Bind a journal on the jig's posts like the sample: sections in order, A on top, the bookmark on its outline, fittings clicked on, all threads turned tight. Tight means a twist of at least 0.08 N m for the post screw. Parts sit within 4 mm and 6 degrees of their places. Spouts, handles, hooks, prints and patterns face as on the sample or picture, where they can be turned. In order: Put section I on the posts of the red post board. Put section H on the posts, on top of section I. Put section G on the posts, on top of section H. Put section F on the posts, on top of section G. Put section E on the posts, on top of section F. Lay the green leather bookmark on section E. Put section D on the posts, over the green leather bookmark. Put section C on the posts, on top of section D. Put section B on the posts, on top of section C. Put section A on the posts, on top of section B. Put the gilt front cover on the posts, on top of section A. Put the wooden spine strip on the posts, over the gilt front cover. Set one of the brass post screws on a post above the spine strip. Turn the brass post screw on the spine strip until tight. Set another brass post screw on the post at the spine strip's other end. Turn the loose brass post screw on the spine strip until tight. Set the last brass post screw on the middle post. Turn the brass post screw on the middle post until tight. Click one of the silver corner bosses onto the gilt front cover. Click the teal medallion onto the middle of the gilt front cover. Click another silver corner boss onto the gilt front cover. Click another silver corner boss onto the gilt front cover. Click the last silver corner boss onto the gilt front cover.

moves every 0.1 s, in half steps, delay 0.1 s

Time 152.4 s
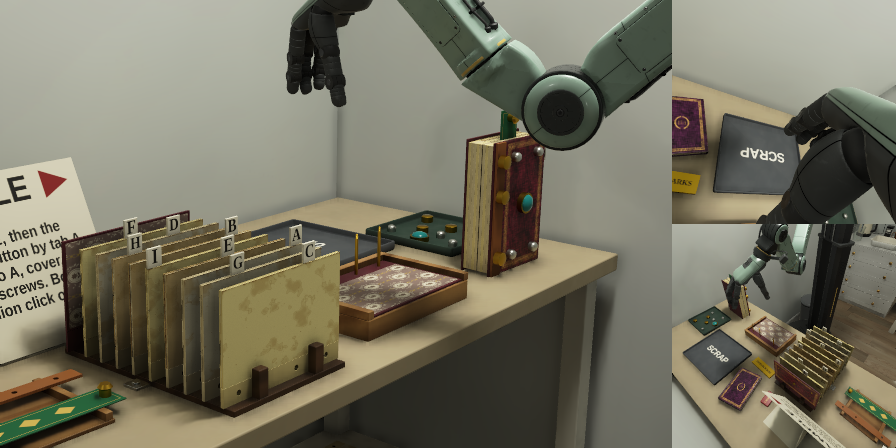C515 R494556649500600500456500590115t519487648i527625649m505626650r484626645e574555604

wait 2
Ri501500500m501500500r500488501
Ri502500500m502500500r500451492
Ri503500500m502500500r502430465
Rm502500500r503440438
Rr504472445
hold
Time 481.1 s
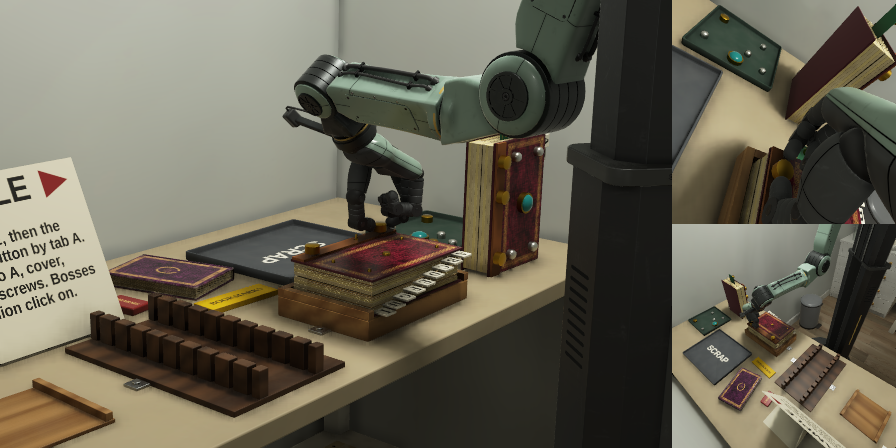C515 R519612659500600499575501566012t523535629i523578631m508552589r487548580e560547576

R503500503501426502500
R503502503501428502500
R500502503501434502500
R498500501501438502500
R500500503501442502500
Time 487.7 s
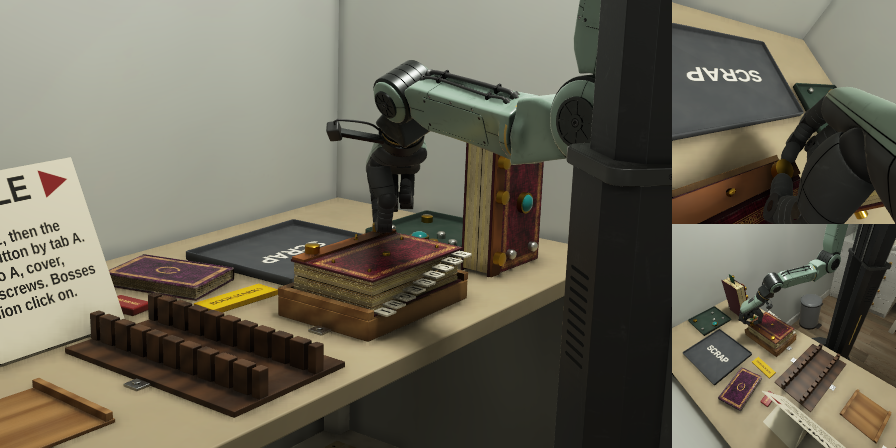C515 R519612660500600500504500600007t523538628i525573631m508554576r487552567e576551562

R502502499500566500500
R499502498499572498500
R499502498497578500500
R499502498497580500500
R499502498499582498500
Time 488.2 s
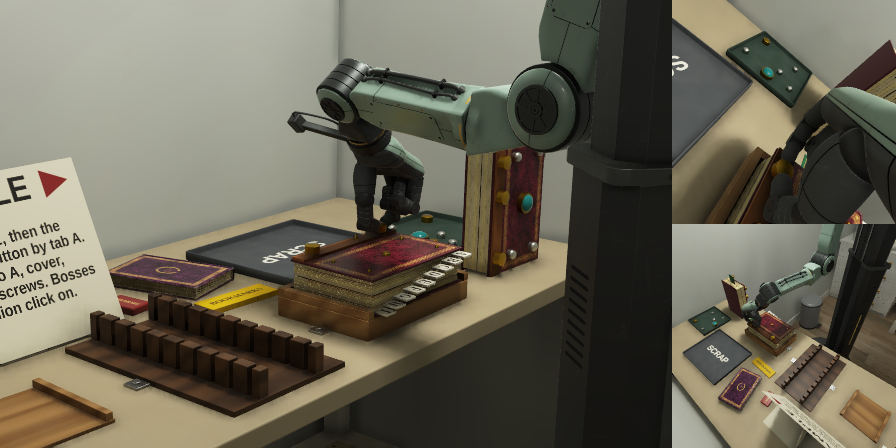C515 R519612659499600501565500576007t523538628i525573630m508554576r487552567e564549572

R499500498499582498500
R497500500497582500500
R498502501496572501500
R500500500497556500500
R500500500498540501500
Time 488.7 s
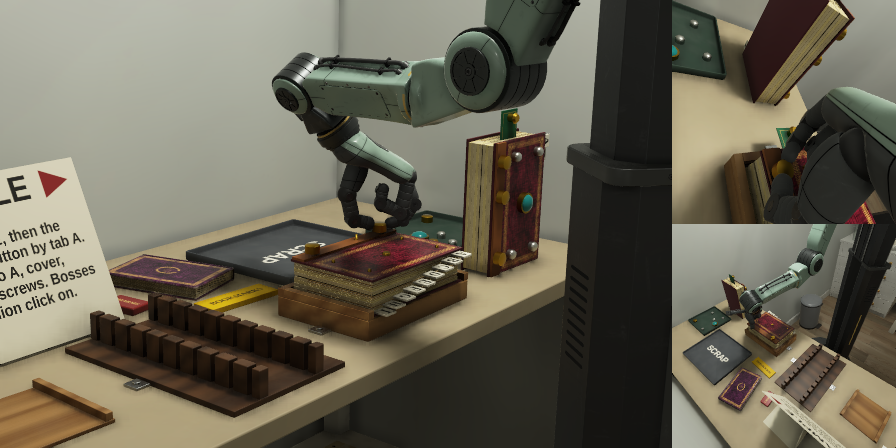C515 R518612659500600501600500507007t522538628i525573630m508554576r487552567e546538592

R500502500498526501500
R500500500497514500500
hold
hold
Rt502507497
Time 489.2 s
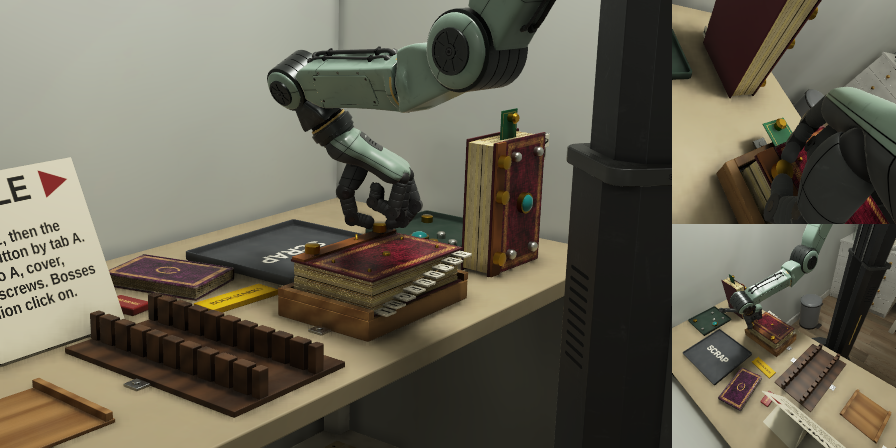C515 R518612659501600501599499489007t522538628i525573630m508554576r487552567e544536596

Rt501503499i500497499
Rt500499500i500500501
Ri500501500
hold
Rt500499500i500501499
Rt500498500i500502500
Rt500496500i500503499
Ri500502500
Rt500499500i499502500m500499503r500499502
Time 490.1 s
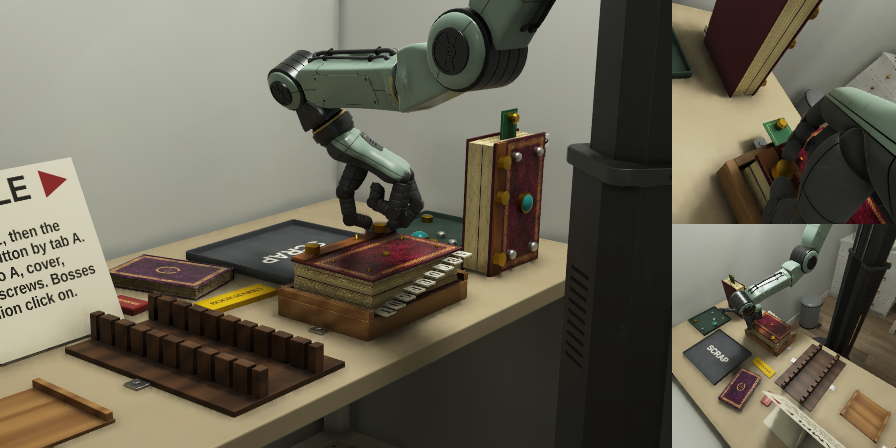C515 R518612659501600500599499490012t522534629i525576631m508554576r487552567e544536596

Rt500502500m500499507r500497507
R500500500500498500500r500497508
R500502500500494500500m500500507r500498508
R502500499500482500500m500500506r500499506
R503498500500470500500m500499506
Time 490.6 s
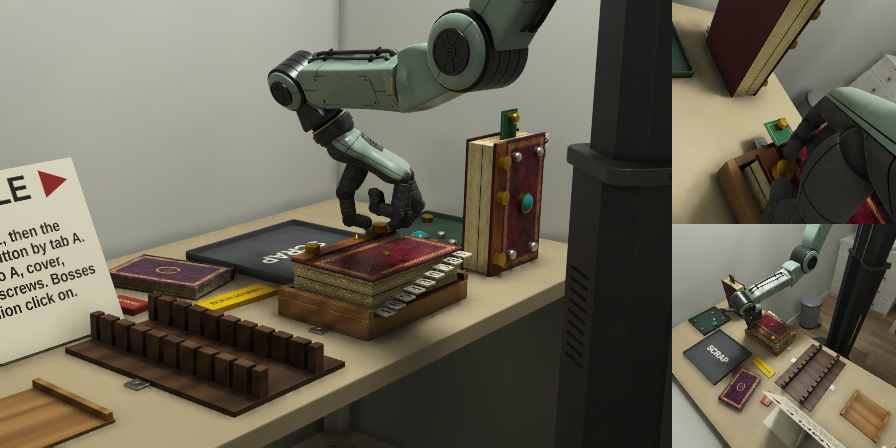C515 R518612659500600500600500494012t522535629i524578631m508553585r487549576e545537594

R501500502501458502500r500500502
R501502502501448502500
R503500500500442500500
R503500500500442500500
R503500500500446500500
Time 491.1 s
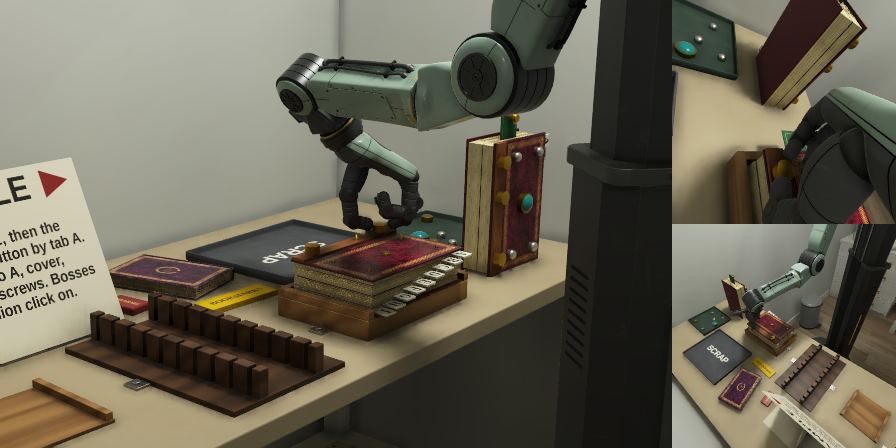C515 R518612659500600500594500534011t522535629i524578631m508552589r487548579e551543585

R501500502503452500500
R500500500503462500500
R500500500501474502500
R500500500500486500500
hold
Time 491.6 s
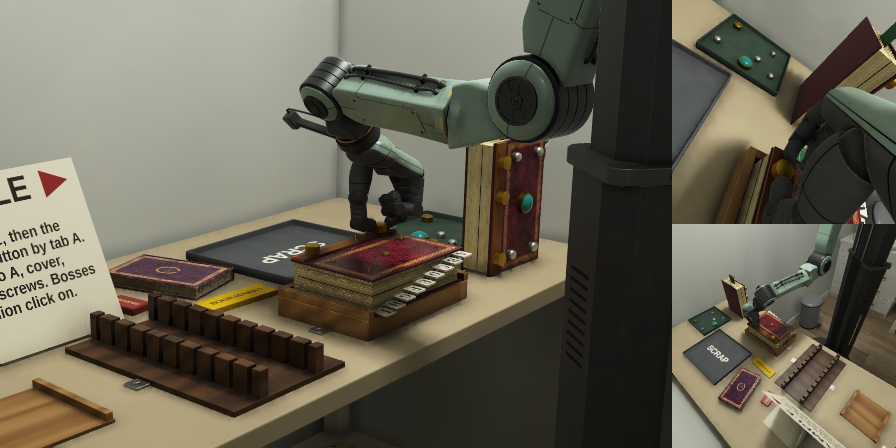C515 R519612659500600500572500569011t522535629i524578631m508552589r487548579e561548575

hold
Rt500502500i500498500r500500501
R500502500501502502500t500505500i500495500
R500502500501504502500
R500500500500506500500t500499500i500495500
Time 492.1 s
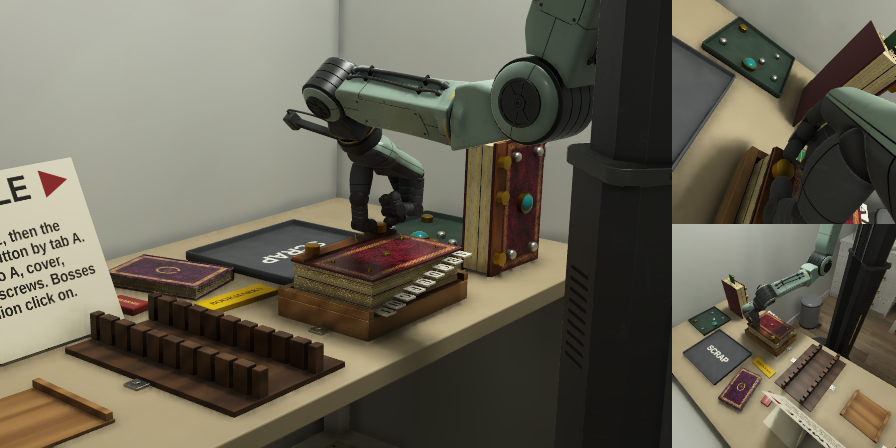C515 R519612659500600500572500569009t522536629i524576631m508552589r487548580e561548575

R500500500500510500500t500501499i500498499r500500499
R500500500500518500500t501507497i501493496m500500497r500500497
R499500498500530500500t502513494i503488493m500499496r500500496
R499500498500540500500t502514494i502488493
R497500500499546498500t502514494i502487494m500500496r500500496
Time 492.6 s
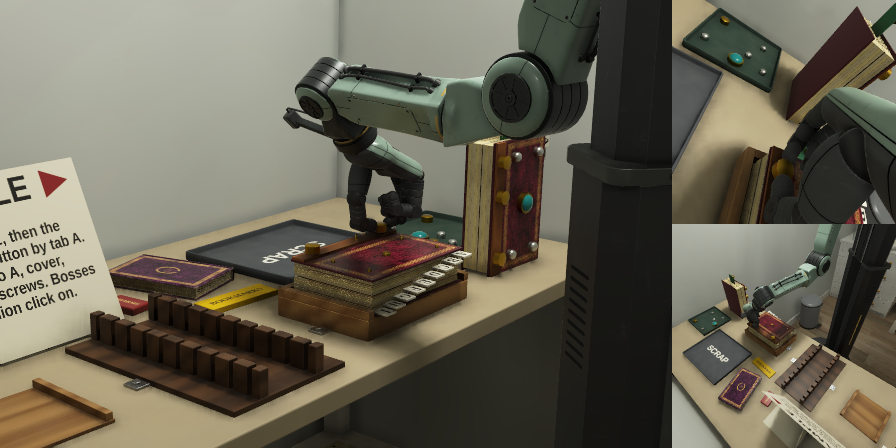C515 R519612659500600501582500557006t522538628i524573630m508552587r487548577e558547578

R497500500499548498500m500500496
R497500500500546500500m500500496r500500497
R499500498500546500500m500500496r500501497
R499500498498546501500
R500500500497544500500m500500496r500501497
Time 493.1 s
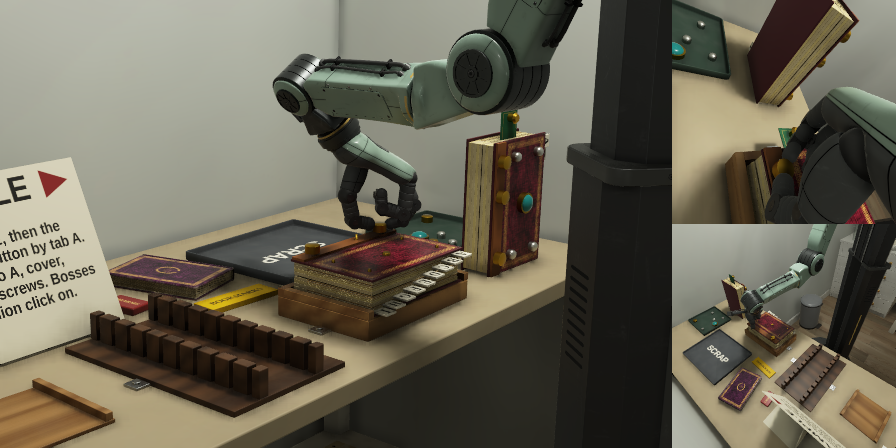C515 R518612659500600501599500517005t522539628i524573630m508552581r487549572e548541588

R500500500499534498500
R500500500500522500500m500501498r500501497
R500500500500510500500
Rm500502499r500501498
hold
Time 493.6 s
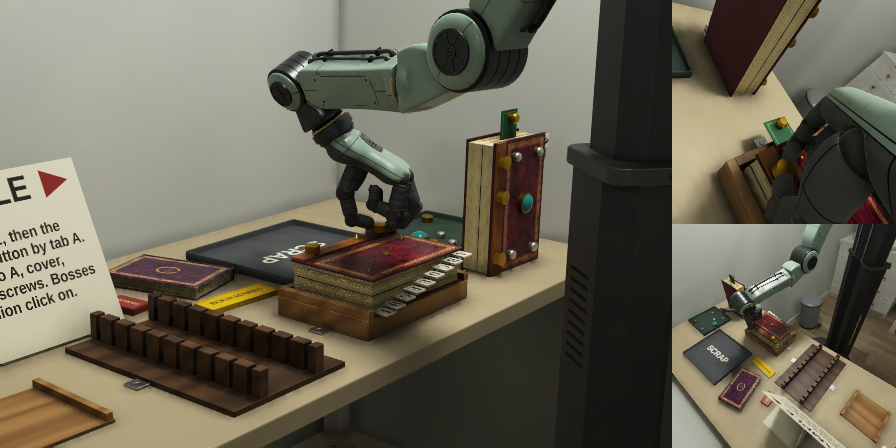C515 R518612659500600501599500489005t522538628i524573630m508552577r487550568e544536596

hold
Rt501507498i501493497
Rt500499500i500499500m500499501
Ri500501500
hold
Rt500499500i500501500
hold
Rt500497500i499502499
Ri500502499
hold
Rt501500500i500502500m500500504r500498505
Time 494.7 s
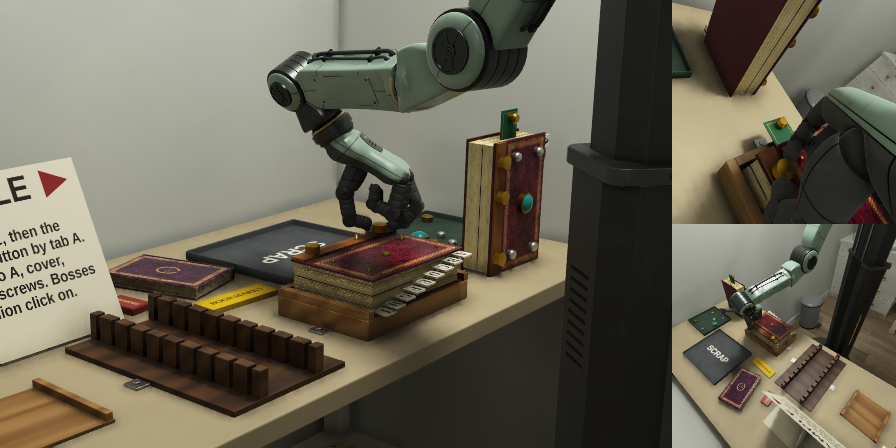C515 R518612659501600501599499490012t521534628i524577630m508553577r487551567e543536596

Rm500500507r500497507
R500500500500496500500m500499508r500497508
R500500500500486500500t500500501m499500507r500499507
R502498499500472500500m499500505r500501505
R503498500500458500500m500501504
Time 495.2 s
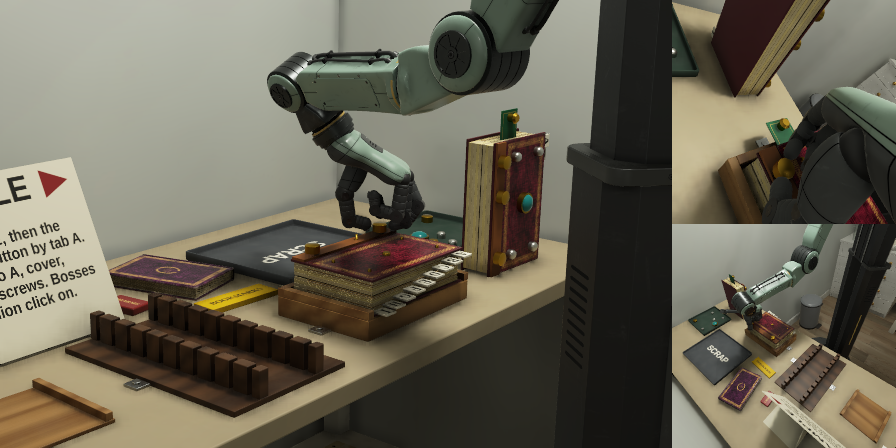C515 R518612659500600500600500501012t522534629i523578630m508552587r487548578e545538593

R503500500500444500500m500500502r500501502
R501500502500434500500r500500501
R501500502501430502500
R503500500501430502500
R503500500503432500500
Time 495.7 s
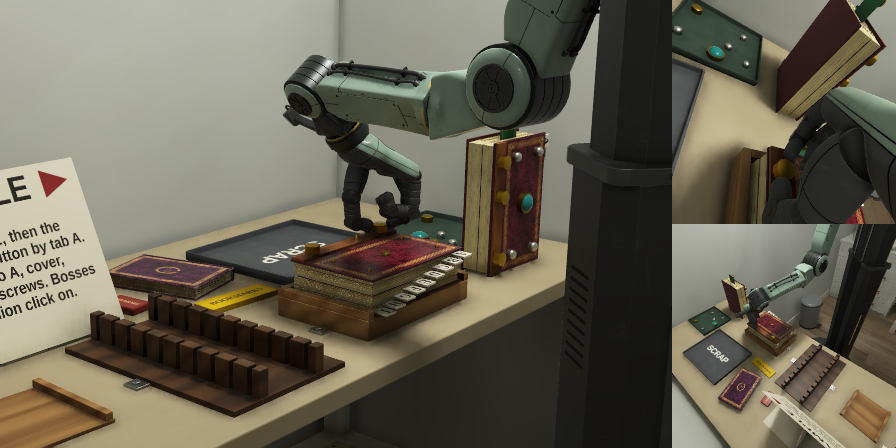C515 R519612659500600500581500558012t522534629i524578630m508552589r487549580e558546578

R501502502501432502500
R501502504501430502500
R501500504501430502500
R501500502501432502500
R501500502501438502500
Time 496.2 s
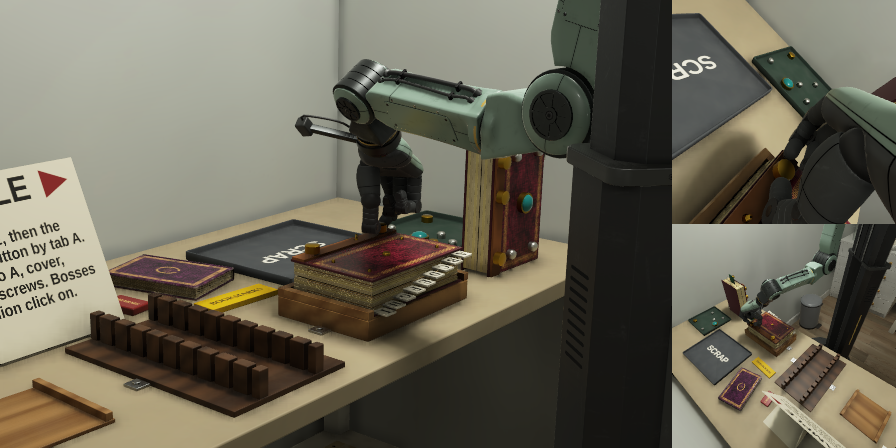C515 R519612660500600500529500596012t522534629i524578630m508552589r487549580e572551566

R500500503501446502500
R500500503501458502500
R498500501501472502500
R498500501501484502500
hold
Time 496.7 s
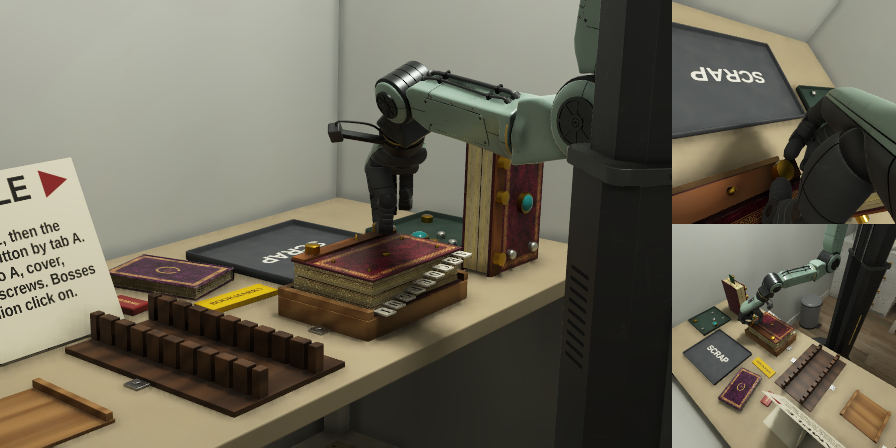C515 R519612660500600501494500600012t522534629i524578630m508552589r487549580e577551561

hold
hold
Rt500503500i500497501
Rt500505500i500496501
R500500500498502501500i500495500
R500500500498506501500t500499500i500495500
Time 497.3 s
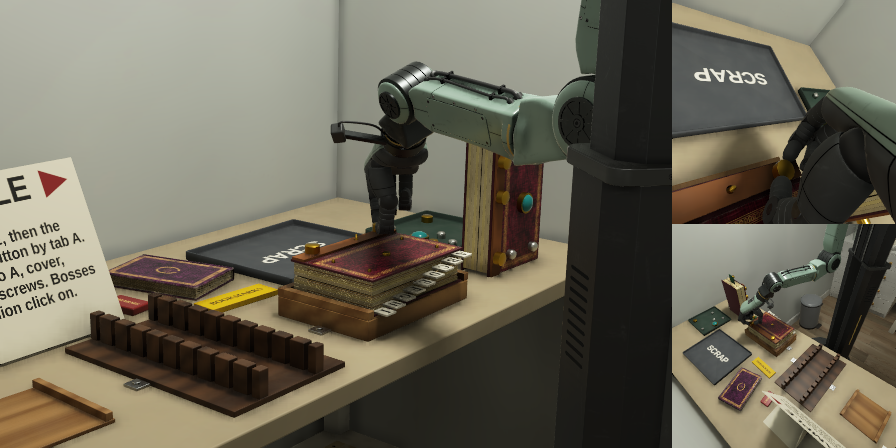C515 R519612660500600500494500600009t522536629i524576631m508552589r487549580e577551561

R500500500500512500500t500498499i500499499
R500500500500518500500t501504497i501495497m500500499r500500498
R500500500499528498500t501511495i502490494m500500496r500500496
R500500497499542498500t502514494i503487493
R500500497500556500500i502488494m500500496r500500496
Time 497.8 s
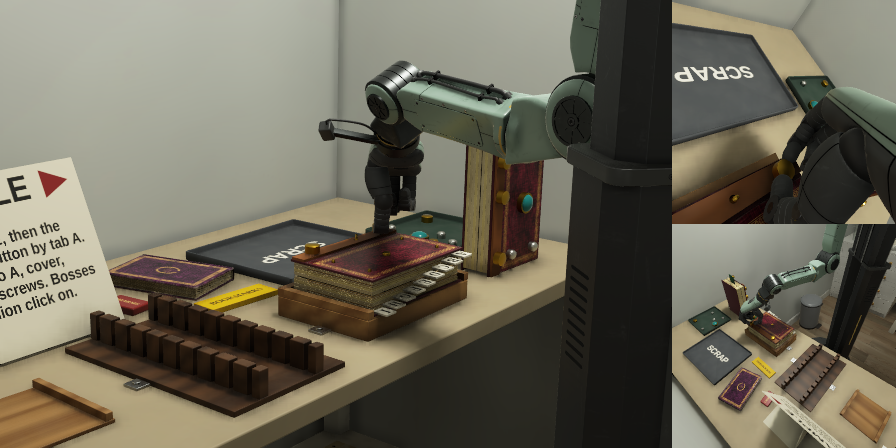C515 R519612660499600500518500598006t522538628i524573630m508552586r487549576e574551564

R500500497500566500500t502513495i502487494m500500496r500500497
R499500498499572498500m500500496r500500497
R499500498499576498500m500500496r500501497
R499500498499580498500m500500496r500501497
R499500498499582498500
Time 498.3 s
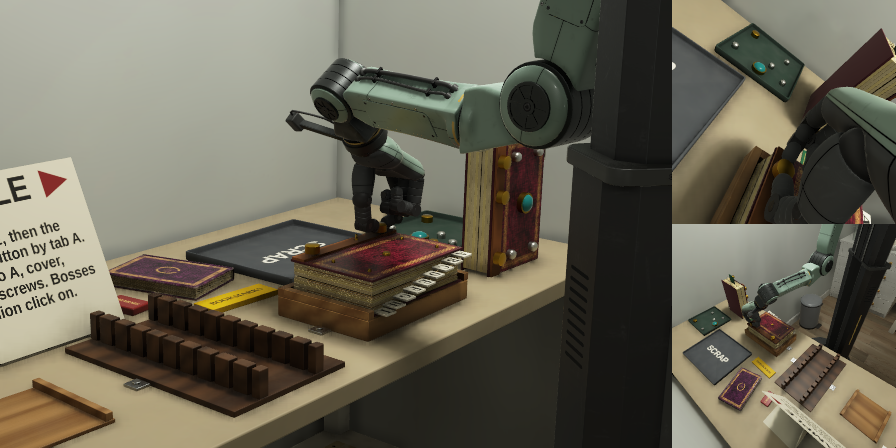C515 R519612659499600501577500564005t522538628i524573630m508552580r487549571e560547576

R499500498499582498500m500501497r500501497
R497500500499580498500
R497500500497570500500
R499500498497556500500m500501499r500501498
R499500498498538501500
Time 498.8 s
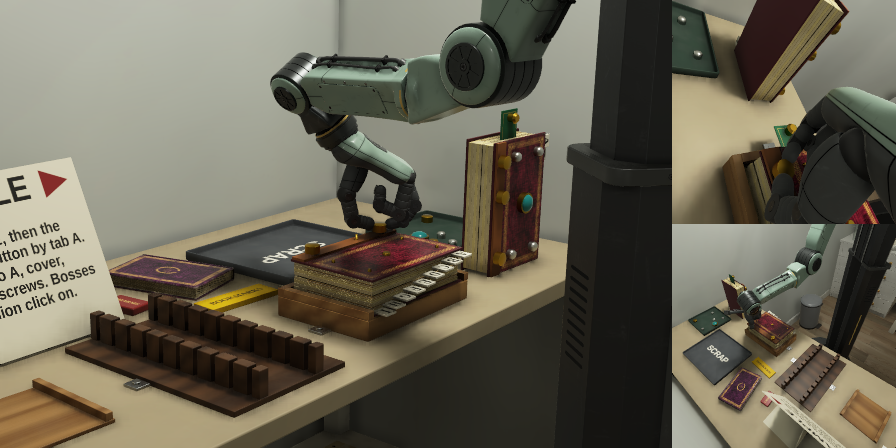C515 R518612659500600501600500506006t522538628i524573630m508553577r487550568e547540590

R500500500498524501500
R500500500500514500500
R500500500499506498500
hold
hold
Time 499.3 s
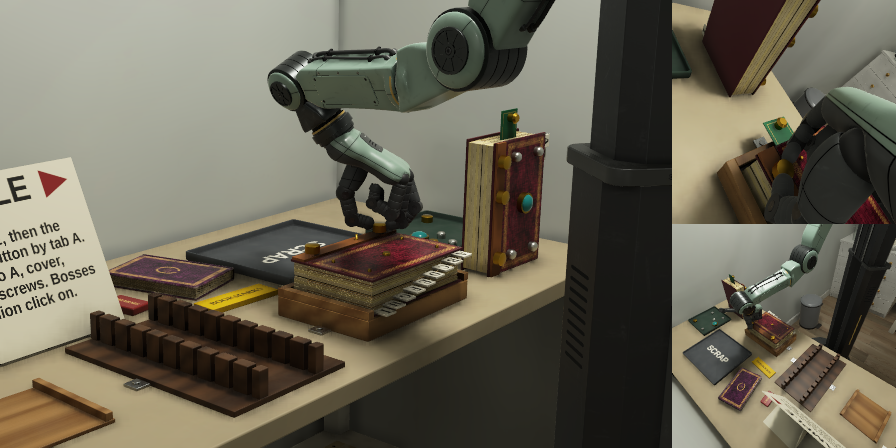C515 R518612659500600500599500489006t522538628i524573630m508554576r487551567e543536596

Rt502508497i502491496
Rt500502499i500498499
Rt500499500i500501500
hold
Rt500499500i500501500
Rt500499500
Rt500497500i500502499
Rt500497500
hold
Rt501500500i499502500m500499505r500498505
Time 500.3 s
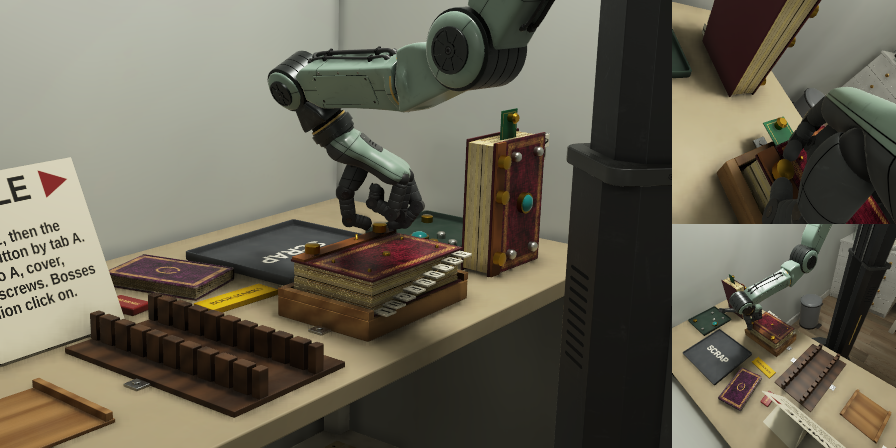C515 R518612659500600500599500489013t522534628i524576630m508554576r487551567e543536596

Rt501501500m500500507r500497507
R500498500501496502500i500501501m500500507r500497508
R500498500500488500500m500500507r500499507
R502500499500476500500m500499506r500500505
R501500502500462500500m500499505r500501504
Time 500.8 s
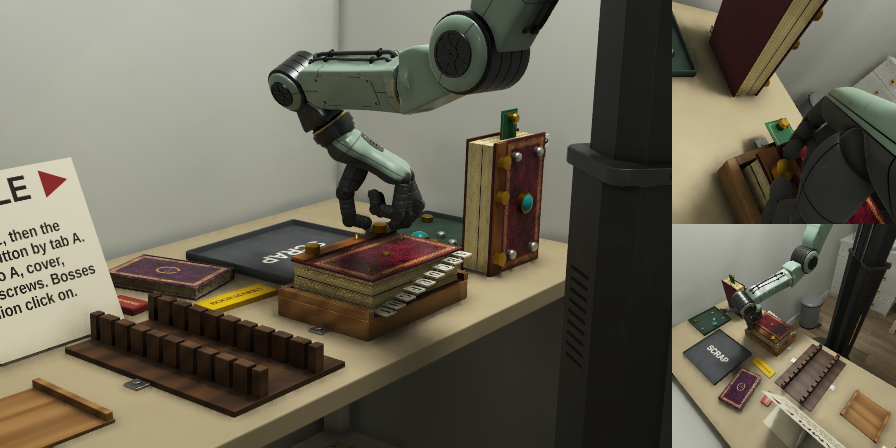C515 R518612659500600500600500495012t522534628i524578631m508553586r487548577e544537595

R503500500500444500500
R501500502501430502500r500500501
R503500500501424502500
R503500500502422499500
R501500502503422500500
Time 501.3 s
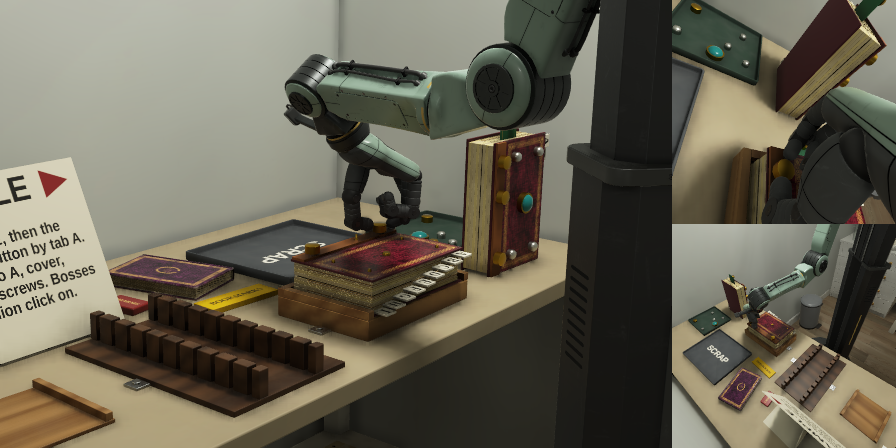C515 R518612659500600499585501553012t522534628i524578631m508552589r487548580e555545581

R501500502501424502500
R503500503501424502500
R503500503501426502500
R501500502501430502500
R500500503501434502500
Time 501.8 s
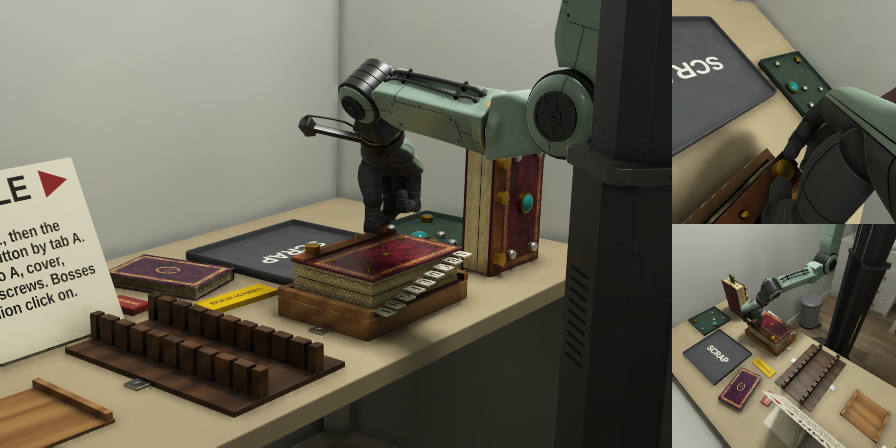C515 R519612659500600499529501596012t522534628i524578631m508552589r487548580e571551567

R500500503501440502500
R498500501501444502500
R498500501501446502500
R500500503501450502500
R500500503500452503500
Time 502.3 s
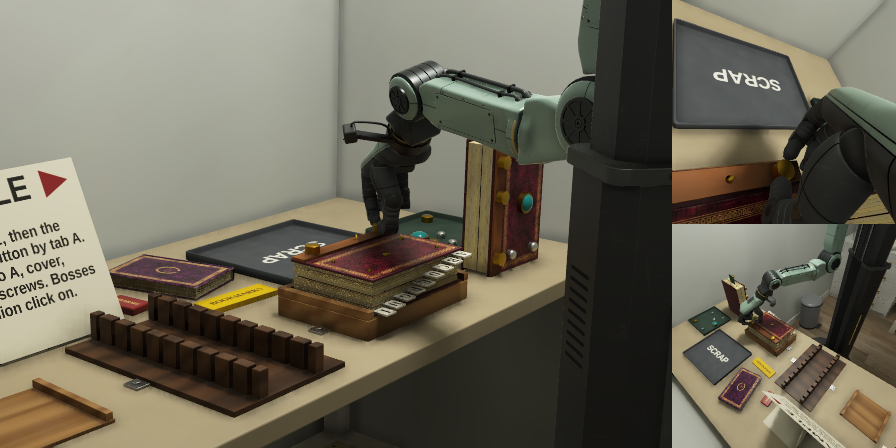C515 R519612660501600500474500597012t522534628i524578631m508552589r487548580e578551560

R500500503500450503500
R500500503501450502500
R498500501500452500500
R500500500500450500500
R500500500500448500500
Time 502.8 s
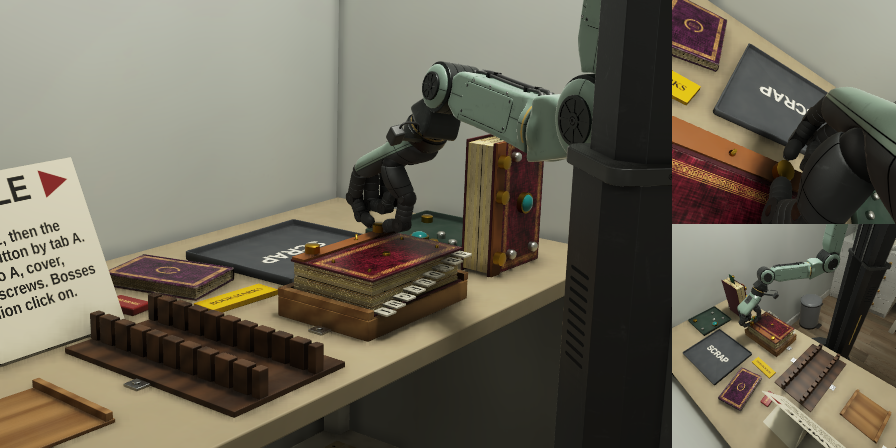C515 R518612660500600500433500574012t522534628i524578631m508552589r487548580e578551562

R498500501500444500500
R498502501499440498500
R498500501499436498500
R498500501498432501500
R498500501498428501500
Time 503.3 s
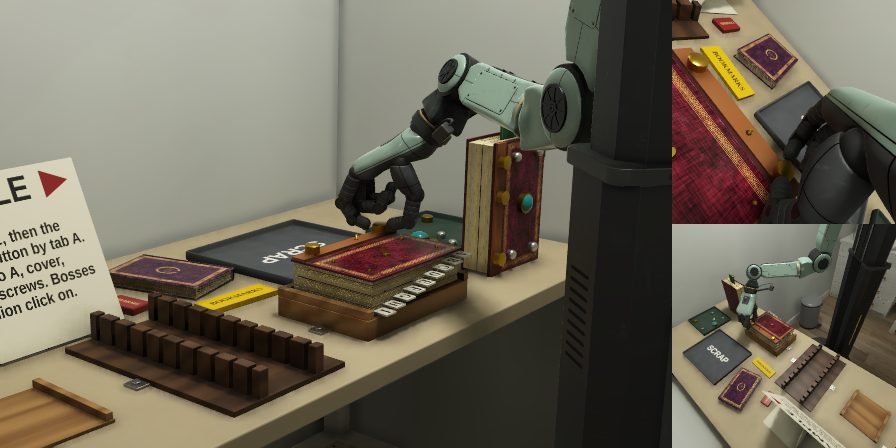C515 R518612660500600501403500526012t522534628i524578631m508552589r487548580e575550574

R497500500499424498500
R499500498499424498500
R499500498499424498500
R499500498499422498500
R499500498499424498500
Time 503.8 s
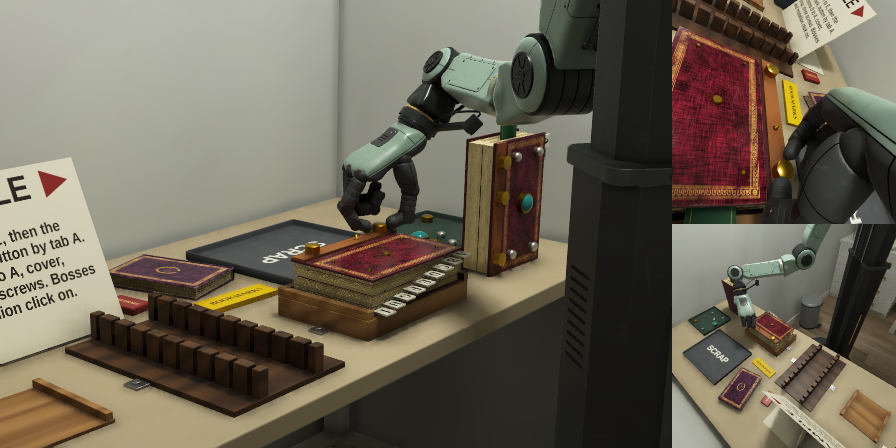C515 R517612660499600501414499449012t522534628i524578631m508552589r487548580e567541599

R499500498497436497500
R499498498499448496500
R500498497500464497500
R500500497500478500500
R502500499500488500500
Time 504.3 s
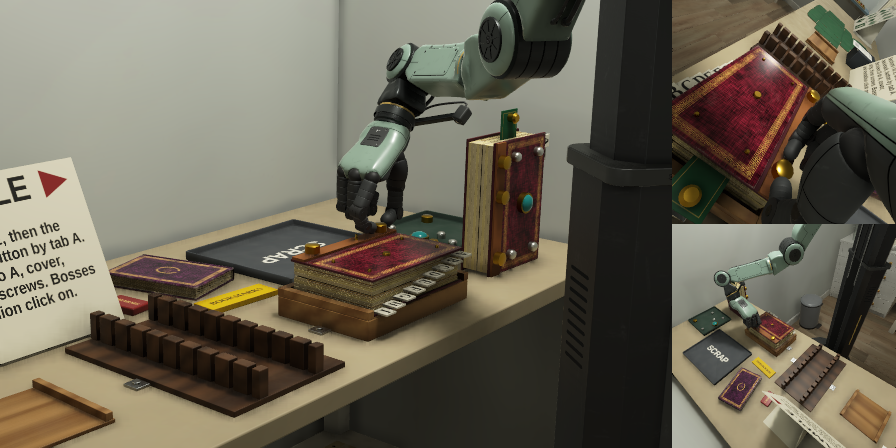C515 R517612660500600500442500418012t522534628i524578631m508552589r487548580e560534610

hold
hold
hold
Rt500503501i500497500
Rt500505500i500495500
R500500500500502500500
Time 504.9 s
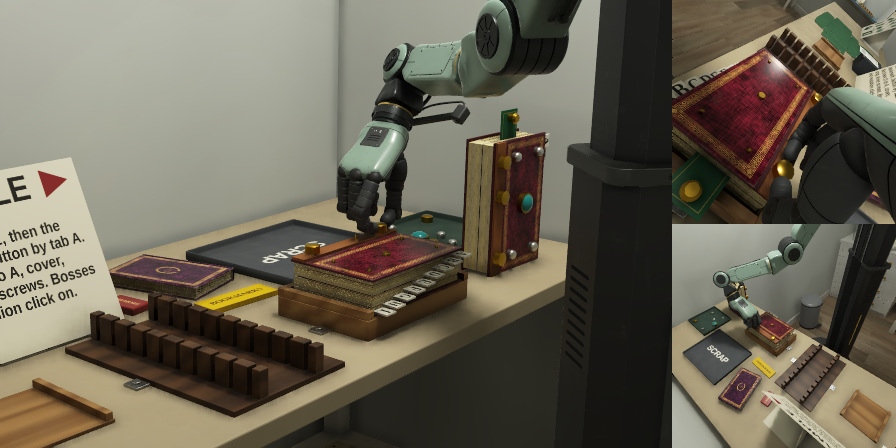C515 R517612660500600500445500416010t522535629i524577631m508552589r487548580e560533611

R500500500500504500500t500498500i501495500
R500500500500510500500t500500499i500498499
R500500500500518500500t500504498i501495497m500500497r500500497
R501500502500530500500t501508497i501493496m500500496r500500496
R501500502500542500500t501508497
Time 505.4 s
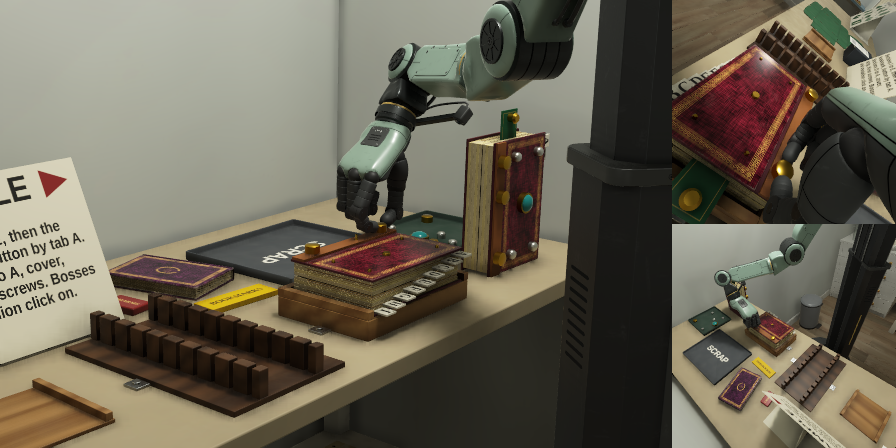C515 R517612660500600500436500423007t522536628i524573630m508552588r487548578e561534609

R501500502500560500500t501509497i501492497m500500496r500500497
R501502502500574500500m500500496r500500497
R503502500500578500500m500500496r500500497
R503500500501580502500m500500496r500501497
R501502502501582502500t502508497m500500496r500501497
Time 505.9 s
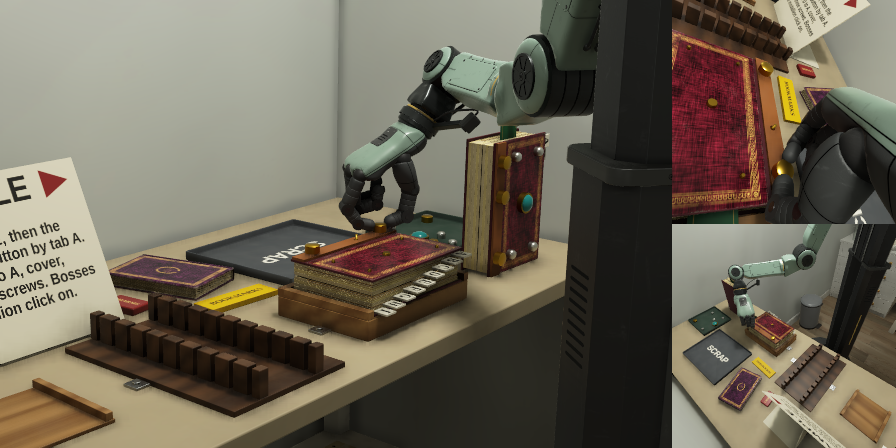C515 R517612660501600499403501476006t521538628i524572630m508553581r487548573e569544594

R503502500501580502500
R503504497500574500500m500501497r500501497
R503506497502570499500
R503506497502564499500
R502506496502560499500t504508497m500501499r500502498
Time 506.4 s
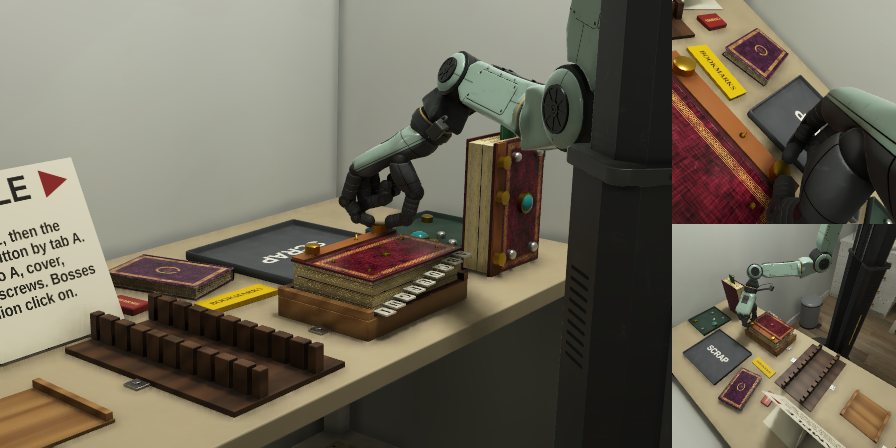C515 R518611661500600499414500550006t520538628i524572630m508554577r487550569e576551570

R502508496502556499500
R500508494500554500500
R500508494500550500500
R500508494502548499500
R500508494500548497500t505505498i501496499r500499501
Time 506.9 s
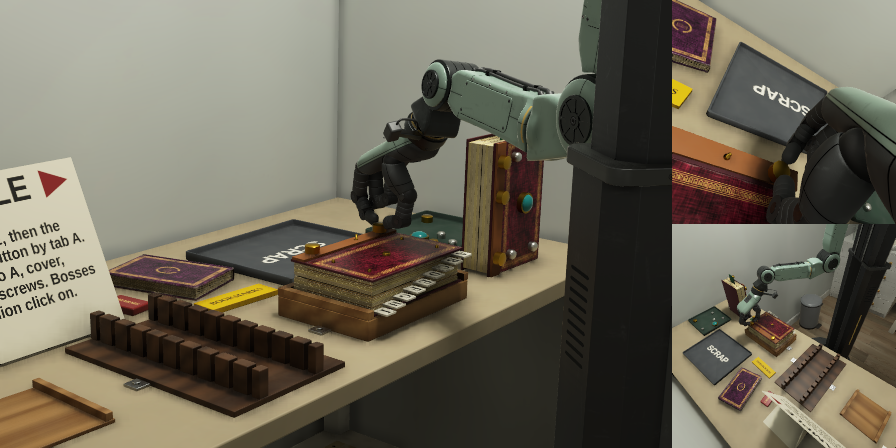C515 R519611661499600500445500583006t520538628i524571630m508554576r487552567e578551562

R498508494500550497500t505502499i500499500m500499502r500499502
R498508494500550497500m500499504r500498504
R498508494499550498500m500499505r500499504
R500508497499552498500
R500508497500554497500m500499503r500499502
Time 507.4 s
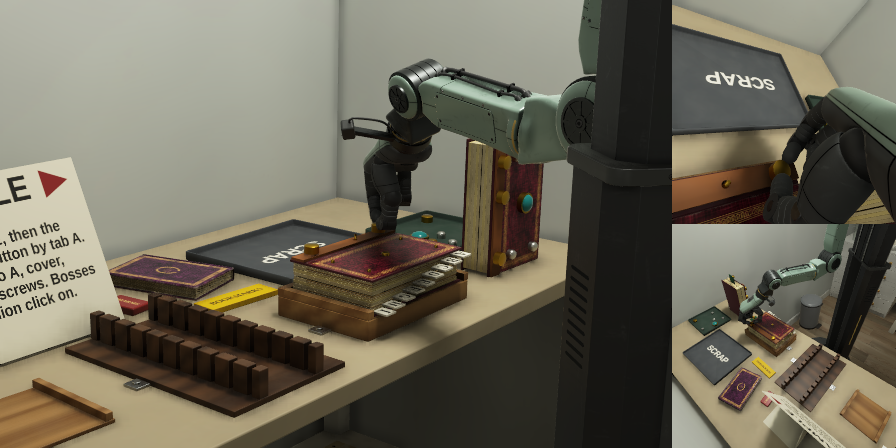C515 R519611660498600500489500599006t523538628i524573630m508553580r487550571e578551560

R500508497500556497500r500499502
R499508498497562497500
R499508498497566497500
R499508498497572497500
R499508498497578497500
